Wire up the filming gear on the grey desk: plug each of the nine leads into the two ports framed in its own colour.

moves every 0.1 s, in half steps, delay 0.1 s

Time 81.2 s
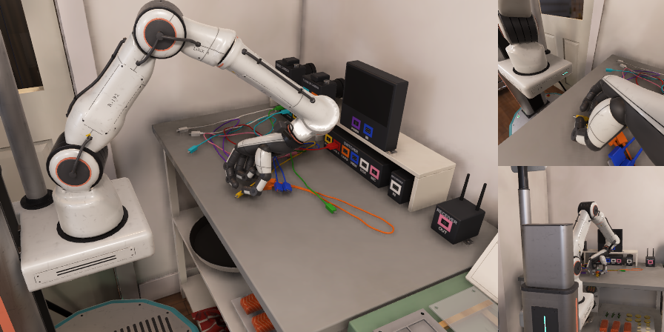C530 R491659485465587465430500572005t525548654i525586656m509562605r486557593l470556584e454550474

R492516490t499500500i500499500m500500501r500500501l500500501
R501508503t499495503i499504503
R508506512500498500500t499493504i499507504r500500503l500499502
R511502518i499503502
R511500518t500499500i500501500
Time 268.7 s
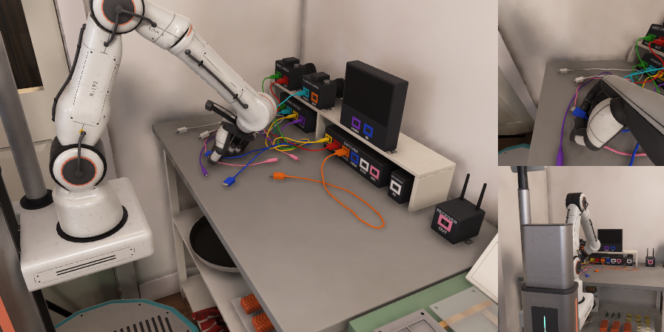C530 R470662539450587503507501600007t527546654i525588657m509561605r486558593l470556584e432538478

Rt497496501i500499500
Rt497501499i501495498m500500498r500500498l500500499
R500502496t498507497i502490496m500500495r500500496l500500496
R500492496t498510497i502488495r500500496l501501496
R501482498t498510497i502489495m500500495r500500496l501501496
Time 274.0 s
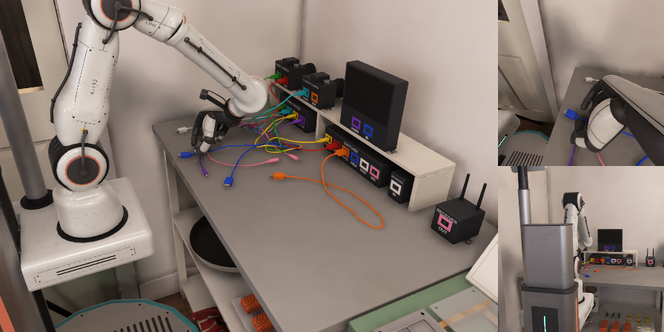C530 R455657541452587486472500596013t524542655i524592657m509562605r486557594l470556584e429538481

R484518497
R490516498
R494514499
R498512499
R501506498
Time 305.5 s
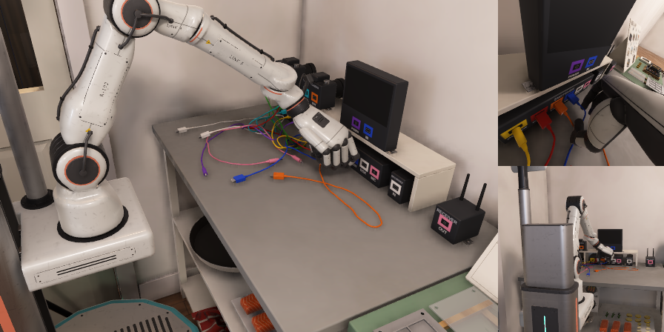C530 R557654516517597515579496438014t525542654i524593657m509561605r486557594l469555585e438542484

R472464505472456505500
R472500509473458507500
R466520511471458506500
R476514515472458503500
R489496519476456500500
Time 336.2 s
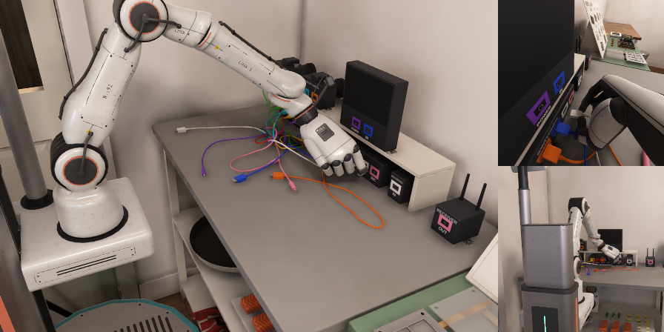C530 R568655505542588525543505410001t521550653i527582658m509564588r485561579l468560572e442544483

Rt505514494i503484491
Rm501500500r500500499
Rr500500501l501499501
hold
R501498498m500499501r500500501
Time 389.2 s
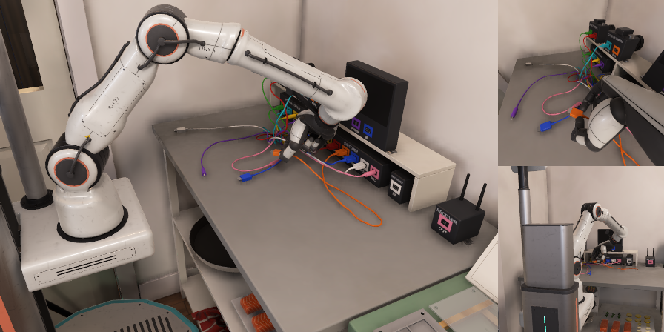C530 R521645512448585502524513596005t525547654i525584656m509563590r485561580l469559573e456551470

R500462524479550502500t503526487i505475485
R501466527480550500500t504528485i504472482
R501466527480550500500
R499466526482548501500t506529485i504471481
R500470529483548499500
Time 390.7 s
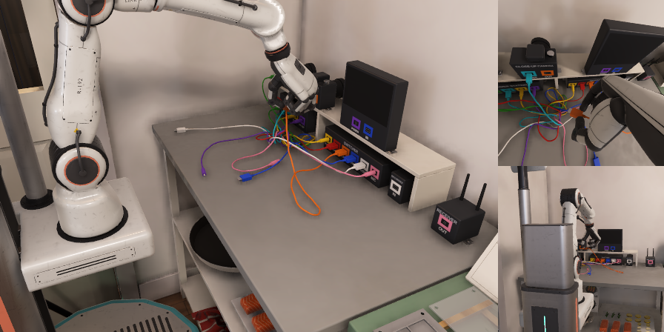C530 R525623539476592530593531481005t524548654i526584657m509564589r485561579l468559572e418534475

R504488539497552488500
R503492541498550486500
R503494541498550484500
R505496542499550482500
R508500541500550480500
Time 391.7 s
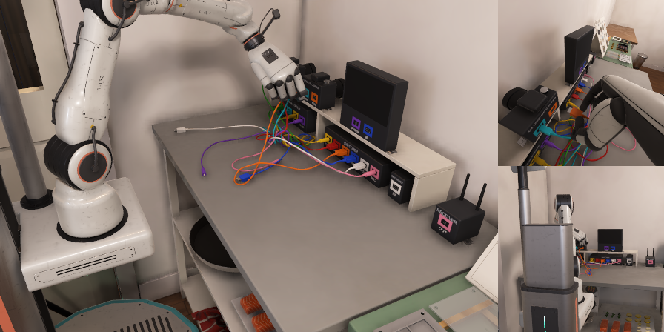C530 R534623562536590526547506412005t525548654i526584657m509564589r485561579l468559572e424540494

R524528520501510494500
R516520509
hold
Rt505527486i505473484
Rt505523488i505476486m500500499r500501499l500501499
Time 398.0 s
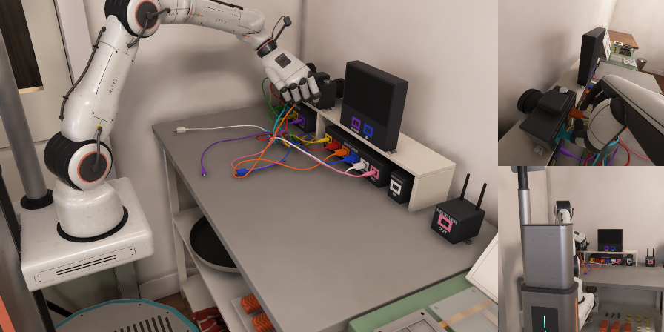C530 R545628568539589522549501413014t525542655i524591657m509564591r486559581l469558573e433547504

R498496499m500500508r500499503l501498508
R493484497499498502500m500499507r500500503
R484470491499494502500i500500499m500500503l501499505
R471456482500488504500t500502500m499500502r500500503l501500503
R461454480500480509500t500503500m499499502r500500503
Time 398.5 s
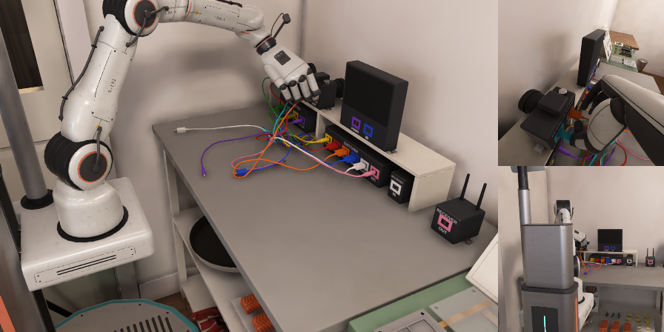C530 R543625567537590523550501414017t524538655i524592657m509562603r486557589l469555583e432546502

R463462481498468514500m500499502r500500503
R471478487497456516500r500500503
R477486492496450518500m500500501
R478490495497448516500
R478494499500448515500
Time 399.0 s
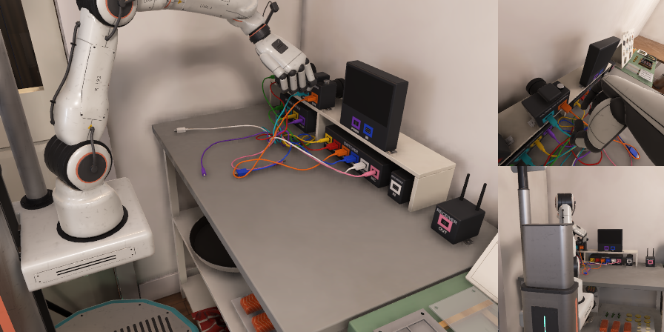C530 R533617564517594530575507435014t524541655i524592656m509562605r486557593l470555585e423538490

R478498501501448513500i500499500
R476500505500448511500
R471502506500446511500
R465506508502446510500
R462510511505448509500
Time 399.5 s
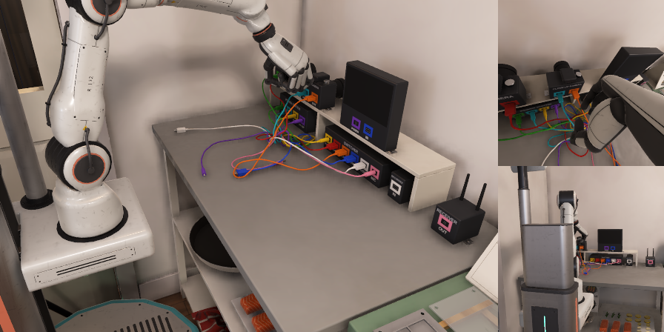C530 R525618566489595529596518478014t524542655i524592656m509562605r486557594l470555585e421536483

R454512514505448509500
R448514518503446508500
R441516519506446507500
R433520522507446508500
R428520522507448508500
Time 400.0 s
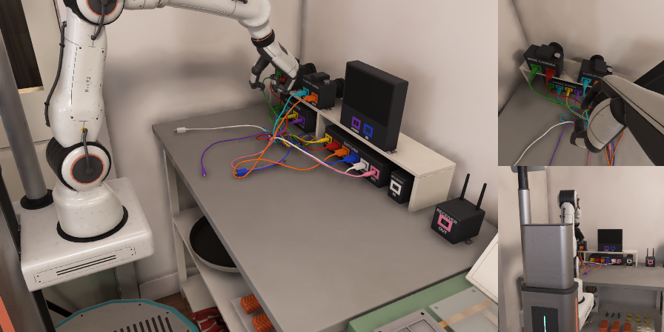C530 R511621570469593521593525528014t524542655i524592656m509562605r486557594l470555585e420535481

R425522525507446508500
R422524526509448509500
R418526526512446508500
R416526526512446508500
R418526526514448508500
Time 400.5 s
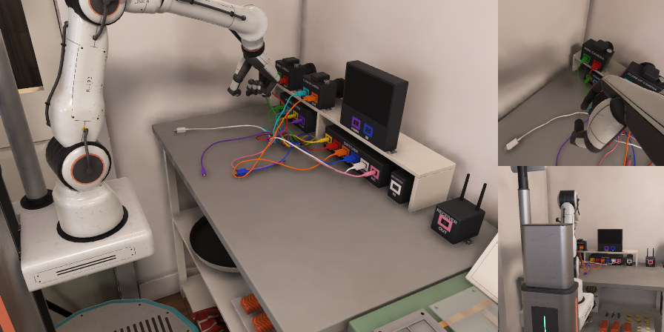C530 R491628577457590508566525571014t524542655i524592656m509562605r486557594l470555585e421535482

R418526526515448507500
R419528525515448507500
R421528524516450507500
R425532521516448507500
R432534520517450506500
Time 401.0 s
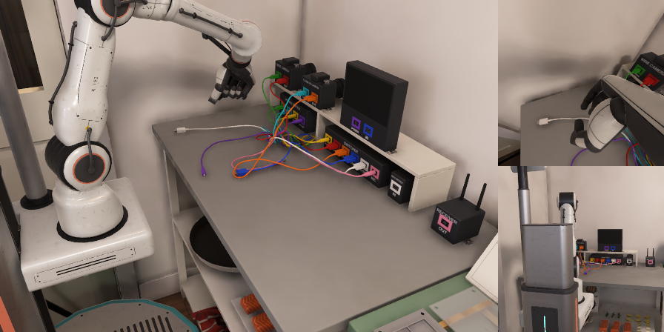C530 R469635583452588497523516596014t524542655i524592656m509562605r486557594l470555585e424538487

R435540517519450506500
R437554513516454507500
R443564509513462506500
R457562503506478505500
R471554496503492503500
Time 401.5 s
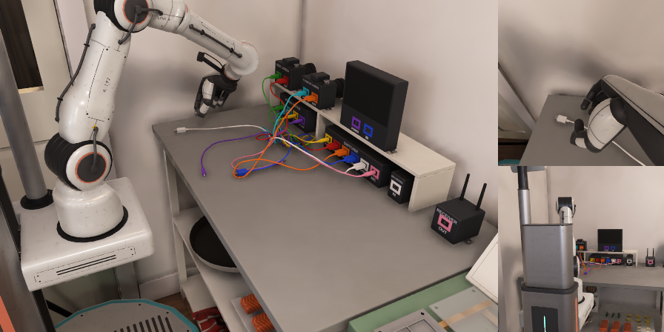C530 R452648587453587488479502598014t524542655i524592656m509562605r486557594l470555585e431543498

R485530493
hold
hold
hold
R485508495t500502500i500498500
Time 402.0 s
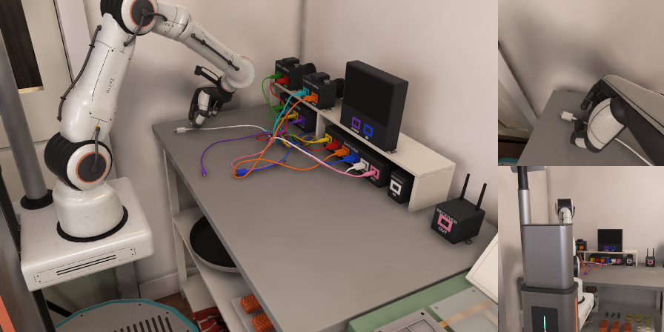C530 R448655587452587488476500597014t524542655i524592656m509562605r486557594l470555585e433545500

R469516490t501504499i501496499m500500499r500500499l500500499
R469520490500502500500t500502500i500498500m500501500r499500500l501500500
R477518492t501505498i501494498m500500498r500500499l500500499
R485518493t500499501i500500501m500500501r500500501l500500501
R492516494
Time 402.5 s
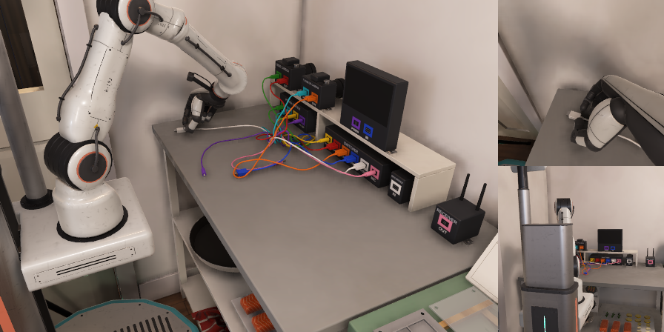C530 R442660586451587488477501597007t525546654i525588656m509562604r486557593l470556584e431544500

R497512497
R498510499l501500500
hold
Rt499500500i499501500
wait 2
Rt499505500i500496500
hold
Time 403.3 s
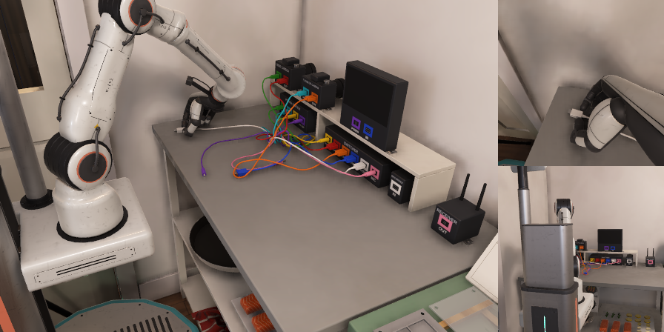C530 R442662586451587488477501597010t525543655i525589656m509561605r486557594l470555585e431545501

Ri500496500
Rt499503500i500495500
hold
Rt499498500i500500501
Rt500502498i501497498m500500498r500500498l500500498
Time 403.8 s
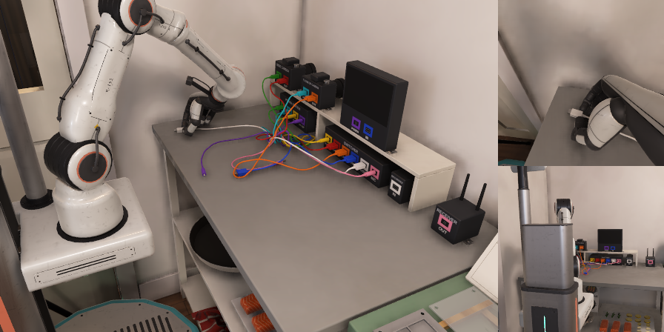C530 R442662586452587488477501597003t525548655i525584657m509561605r486557594l470555585e431545501

Rt500507496i501493496m500500495r500500496l500500496
R500502496t501511496i502490495r500500496l501500496
Rm500500495r500500496l501501496
R499496497t501510497i502490496m500500495r500500496l501501496
R499488497r500500496
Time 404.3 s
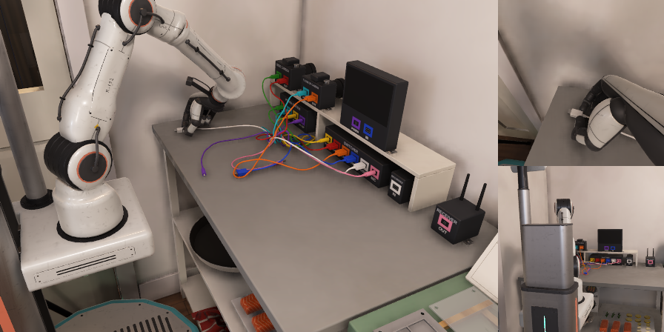C530 R442663586452587488477501597002t525549653i526583655m509561600r486557590l470556581e431545501

R499480497t500509497i501491496m500500496r500501496l500501497
R499472497t500505499i500495498m500500496r500501496l500501497
R499468497t500504499i500496498m500500496r500501496l500501497
R499462497m500500496r499501496l500501497
R499468497m500501497l500501497
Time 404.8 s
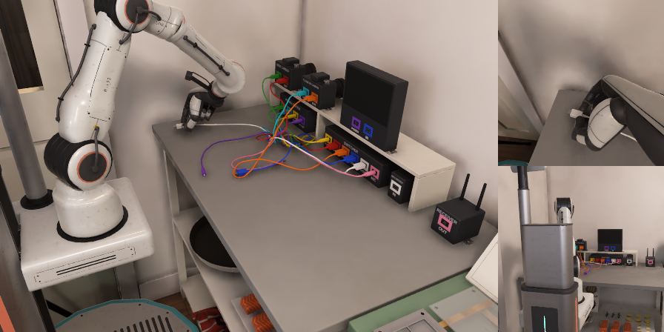C530 R442658586452587488477501597002t525549654i525583656m509562593r486558583l470558575e429543499

Rr499502498l500501498
R501496498t501505498i501495498m500502498l500501499
R501498498t501504498r500502499
Rr500502499
R500496496500502500500t501505498i501494498
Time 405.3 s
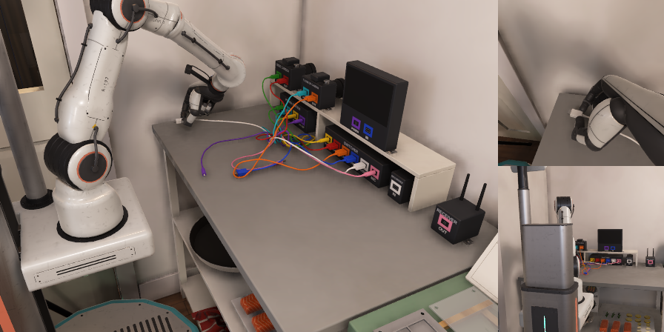C530 R442654586452587488477501597003t525549654i526583656m509564589r486560580l469559573e428542497

R503480488496514500500t501510496i502490495m500500501r500500501l501499501
R509460480490528502500t501513494i502487493
R516454470486538502500t502515493i503486492r499500500l501500500
R522460462482544501500t502518492i503483491
R525464454480548500500t503521490i504481489m500500499l500501499
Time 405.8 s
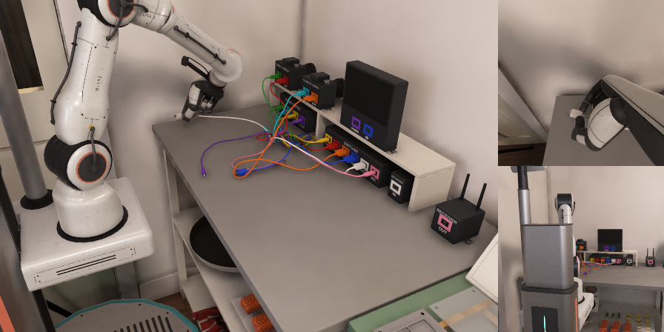C530 R444647582448585491495507600003t525549654i526583656m509564590r486560581l469559573e423538490

R524468452480548500500t503524488i505478487r500501499
R527470451483550499500t503526486i505475484
R528472447483548499500t504529484i506473482
R530474443483548499500
R531476442484548497500
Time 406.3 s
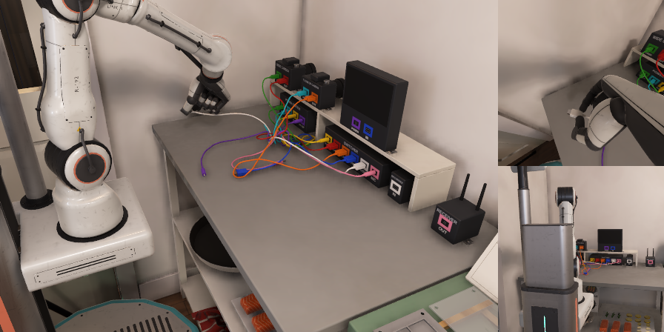C530 R451639570446584503541524588002t525549654i526583656m509564589r486561580l469560572e408532473

R531476442485550495500
R532476440486550496500
R533478438486550496500
R534480434486550496500
R534482434487550494500
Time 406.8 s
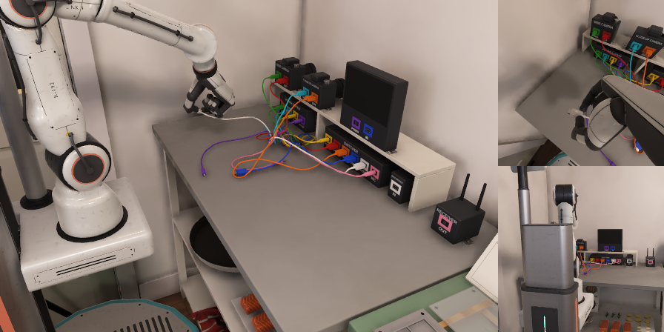C530 R460633555452586517577531555002t525549654i525583656m509564589r486561580l469560572e392532459

R537484433490550493500
R537486433490550493500
R537488433490550493500
R538490431492552490500
R538492430492552490500
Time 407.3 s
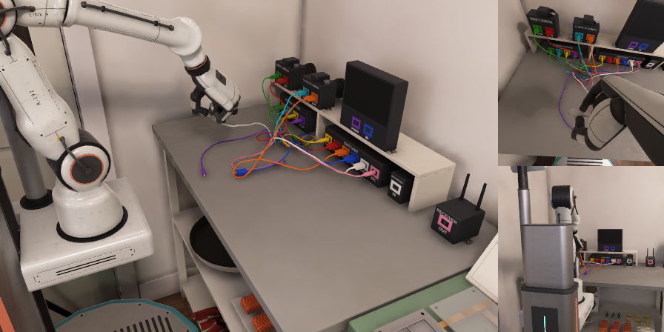C530 R471629538469590531595530510002t525549654i525583656m509564589r486561580l469560572e379536450

R542494431494550489500
R547496431494550489500
R549498430495550487500
R554500430496552485500
R560504431496552485500
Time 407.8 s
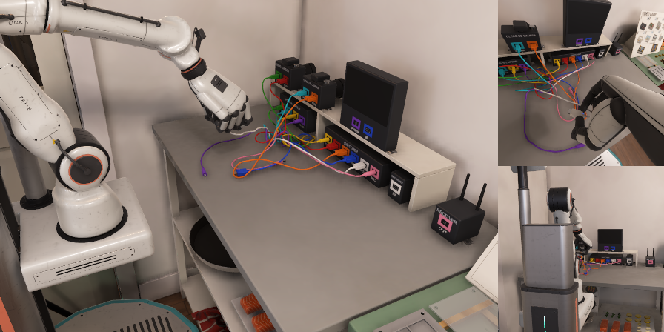C530 R484627519495593538591520463002t525549654i525583656m509564589r486561580l469560572e372539446

R566510431496550485500
R573514432496548485500
R576516434496546485500
R583518439498544486500
R586520447498540486500
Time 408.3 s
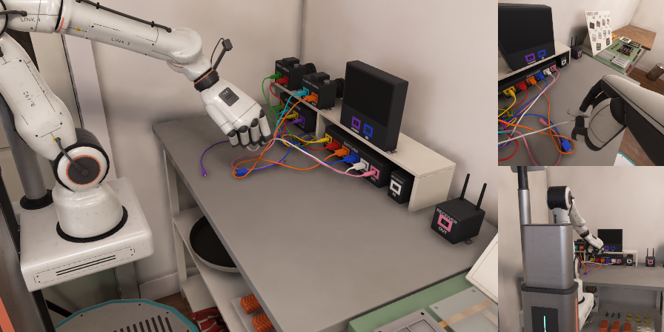C530 R503630501523592533567509426002t525549654i525583656m509564589r486561580l469560572e378536453

R588524452498534486500
R589524455498530486500
R591526458499524488500
R595528464499520488500
R593530470499514493500
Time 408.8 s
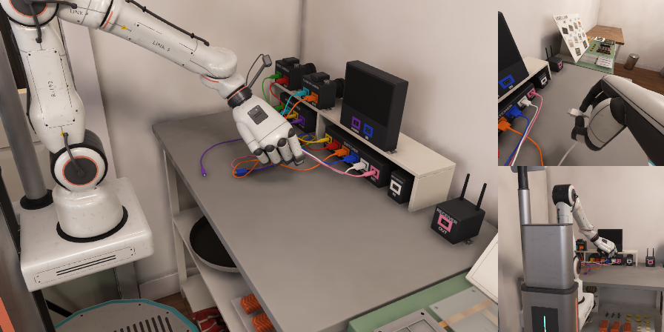C530 R528636487541588524543504410002t526549654i525583656m509564589r486561580l469560572e399532465

R589528472498508495500
R576524477
R558518484
R533510491
hold
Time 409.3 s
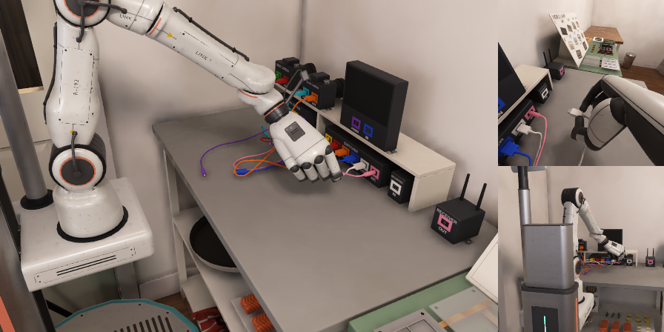C530 R550643481546587521537503407002t526549654i526583656m509564589r486561580l469560572e420534472

Rt503528484i506474483
Rt502524487i505477486m500501498r500501498l500500499
Rt501520490i504481489m500501497r500501497l500501497
Rt501515493i503485492m500501497
Rt500513494i502487493m500500499l501500499
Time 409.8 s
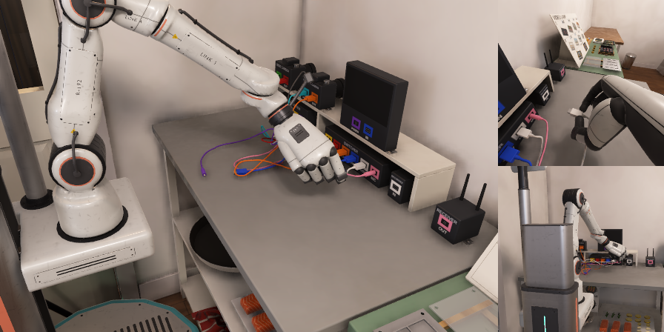C530 R551643480546586520537502407003t526549654i526583656m509565587r486562578l468560571e421534472

R500500500m500500501r500500501l501499501
hold
R500498500
Rt501513494m500499502l501500501
R498498499
R506502496
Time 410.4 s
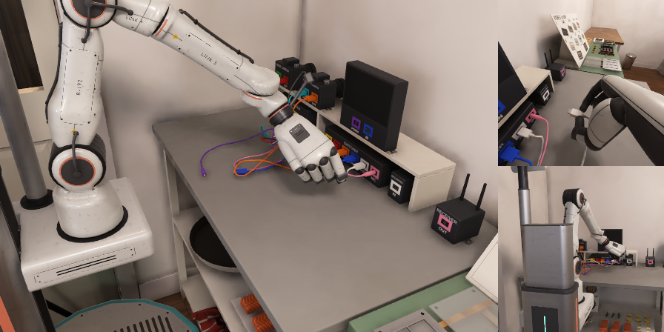C530 R552643481546586520537502407003t526549654i525583656m509565588r486562578l468560571e421534472

R525510489
R546518481
R563524478
R571526479498498499500t501514493i503486492r499500501
R572526482t501517491i503483490
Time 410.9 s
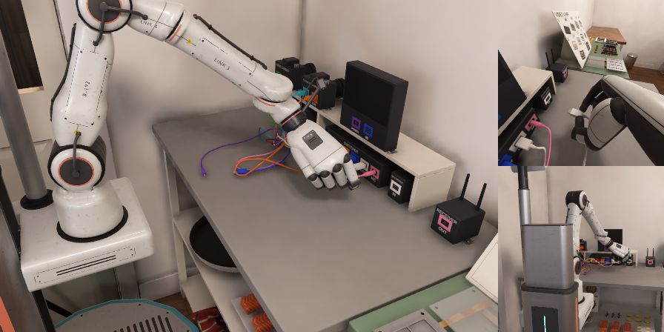C530 R561647478546587520537502407002t526549654i525583656m509564589r486562578l469560571e430537473

R568524487t501521489i504480488
R555518494t502523488i505478487
R544512500499500497500t502526486i505475484
R533506504t503529484i504473482
R520504505
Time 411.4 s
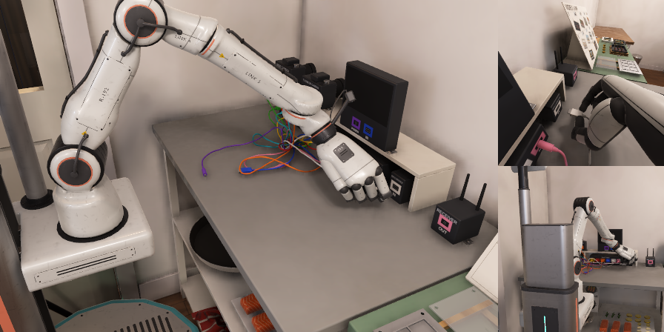C530 R578654475545587520538501408002t526549654i526583656m509564589r485562579l469560572e445544475

R507500503
hold
Rt502526486i505476485m500500499r500500499
Rt502522488i504479487m500501497r500501497l500501499
Rt501518491i503483490l500501498
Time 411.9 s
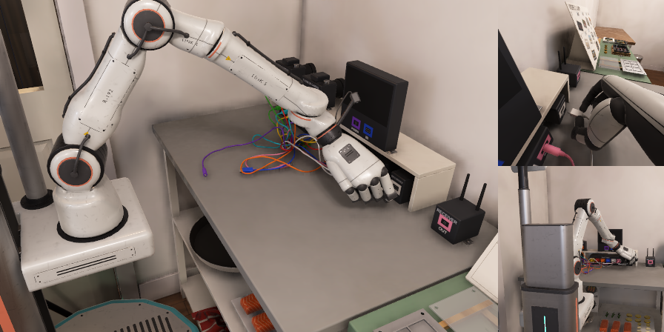C530 R580655476546587520538501408002t526549655i526583656m509564589r485561579l469560572e448546475

Rt500513494i501487493
Rt501513494m500500501r500501500l501500500
Rr500500501l501499501
hold
R502496501
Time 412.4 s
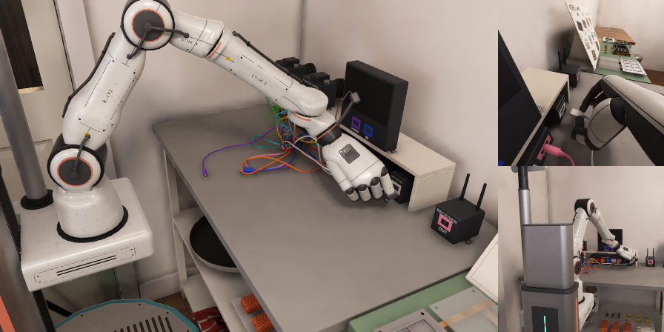C530 R580655476546587520538501408003t526549654i526583656m509565587r486562578l468560571e448546475

R508494506m500499501r500499501l501500501
R512494508
R510496507
R507498503t501516492i503485491m500500501
R507498503
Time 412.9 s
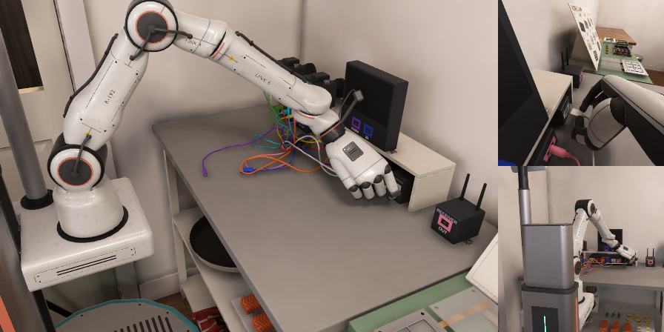C530 R583654478546587520538501408003t526549654i526583656m509564588r486561579l469560572e449547476

R505498502t501513494i503487493
R505498502
R506498501t501516492i503485491
Rt502519491i503482490
Rt503522489i504479488
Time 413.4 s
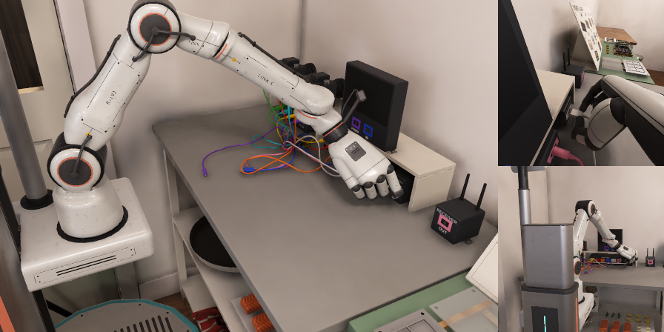C530 R585654478546587520538501407003t525549654i526583656m509564589r486561579l469560572e451548476

Rt503525487i505477486
Rt504528484i506474483
Rt504529483i506473482
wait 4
R504496502499498502500
R507494503498496505500
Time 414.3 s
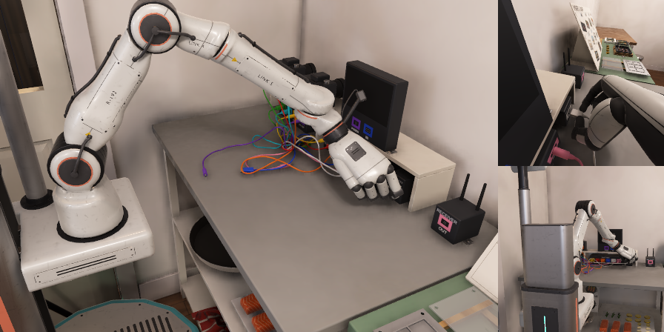C530 R585654478546587520538501408002t525549654i526583656m509564589r486561579l469560572e451548476

R510494502497496507500
R512494503498496505500
R513496506498496504500
R511498505
hold
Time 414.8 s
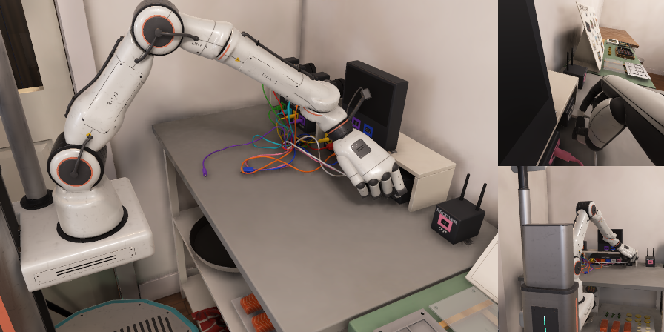C530 R586654478541589519540501409002t524549654i526583656m509564589r486561579l469560572e452549477

hold
R506500505503502493500
R506502507506504487500
R508502506505498489500
R512500503502492495500
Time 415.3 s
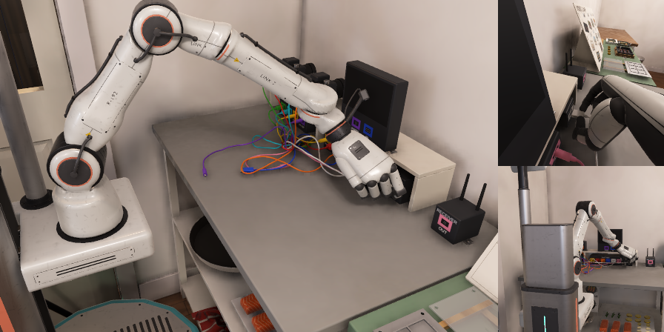C530 R586654478546587520539500408002t523550654i526583656m509564589r486561579l469560572e452549477

R510498507500500500500
R508496510499512506500
R507498508499504502500
R509498504502488496500
R509496504502492496500t507529484
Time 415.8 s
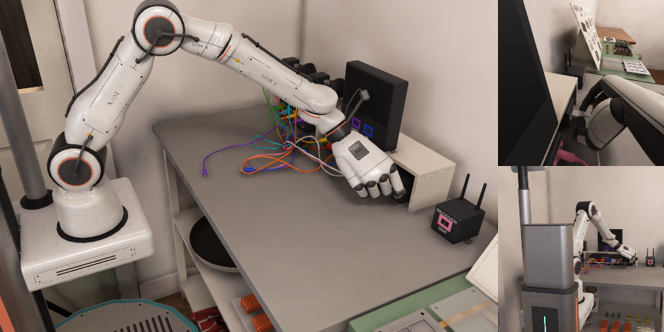C530 R587654479547586519537501407002t523550654i526583656m509564589r486561579l469560572e452549477

R506496505499502502500
R507496508499504502500
hold
hold
R503498503
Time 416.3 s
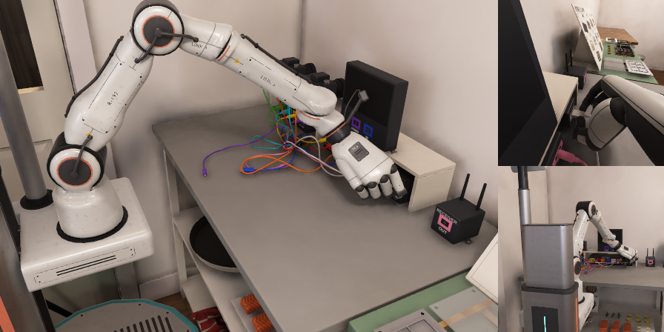C530 R587654479548586520538501408002t523550654i526583656m509564589r486561579l469560572e452549477

R500498500
R498498499
R498498499
hold
hold
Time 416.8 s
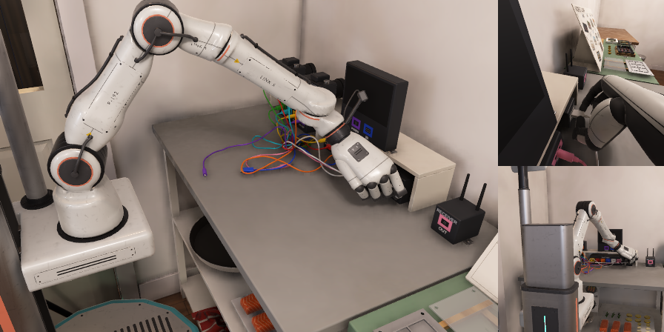C530 R587654479548586521539501408002t524550654i526583656m509564589r486561579l469560572e452549477

Rt506524488i504478486
Rt502509496i501491496
Rt500499500i499500500
Ri499501500
R499498497t500498500i500502500
Rt500498500i500503500
R498498499t500496500i499506500m500499502r500499501l500499501
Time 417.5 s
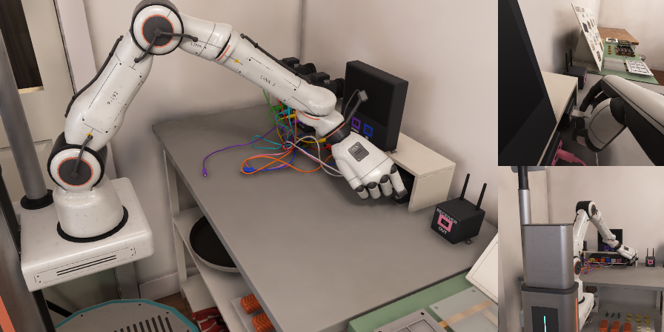C530 R587654479547586521539501408006t523547654i526584656m509564589r486561579l469560572e452549477

Rt501496500i499505500m500499508r500498506l501498505
Rm500499508r500498505l501497508
Rt501499500m500500509r500498509l501498505
R496496498m500500508r500499506l502497505
R493486497m500500503r500500505l501498504
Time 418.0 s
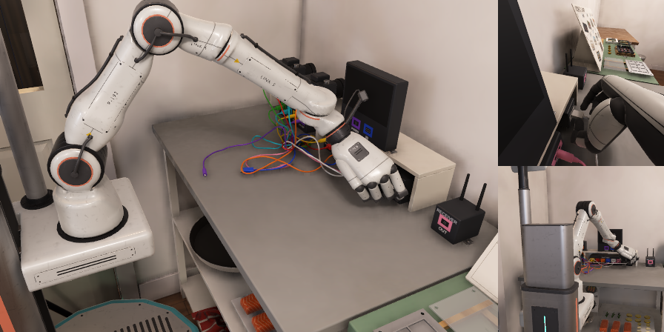C530 R587654479547586521539501408012t524543654i525590657m509563599r486558587l469557578e452549477

R485472495m500500503r500500503
R468460494m500500503r500500503l500500503
R448456494499498502500
R427462506499496502500r500499502l501501502
R413472522500494500500m500500501
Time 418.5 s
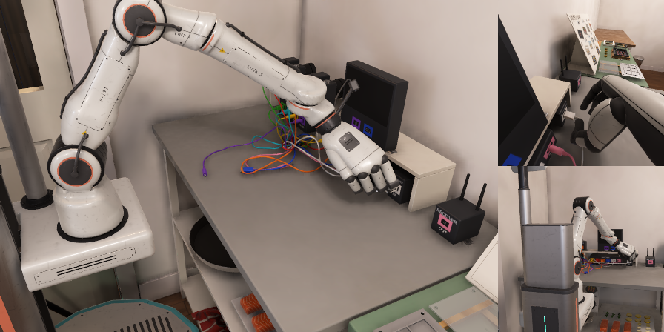C530 R578646478547586521539501408012t524543654i525590657m509562604r486558593l470555584e444543475

R408482539499494502500
R408492548499494502500
R411498556499494502500
R414502558
R414504560501496503500
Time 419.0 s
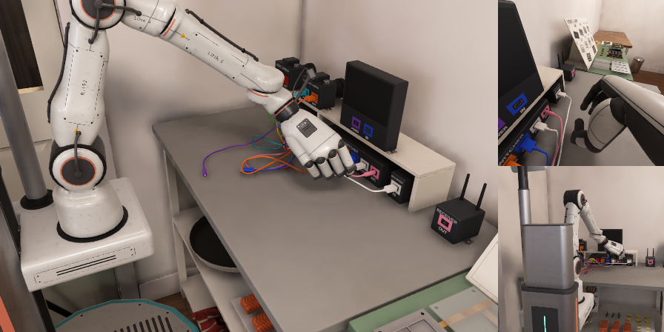C530 R554642490546586522544499410012t524543654i525590657m509562605r486557594l470556584e425535474

R415506561501494503500
R417508561501494503500
R417508563500494504500
R417510561
R417512561501496503500
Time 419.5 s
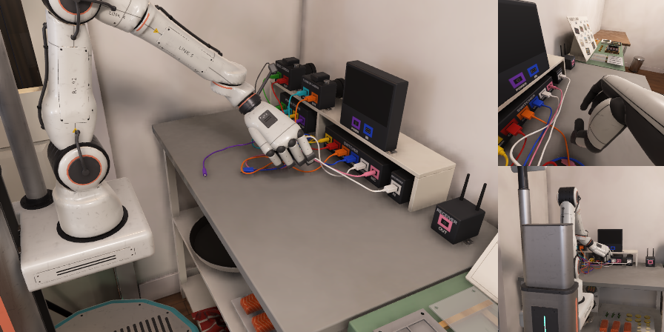C530 R532644506545586523547499412012t524543654i525590657m509562605r486557594l470556584e412533473

R417514563501496503500
R417514561501496503500
R421518559501496503500
R427522555501496503500
R441528543
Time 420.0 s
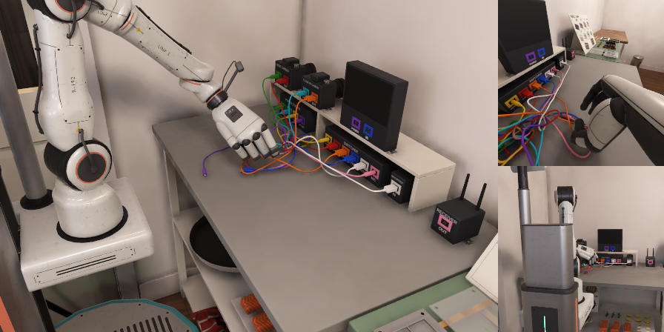C530 R510648522545586524549499413012t524543654i525590657m509562605r486557594l470556584e407532473

R461530528
R480520515
R493508506
R498500499501498503500
R499498497501498503500
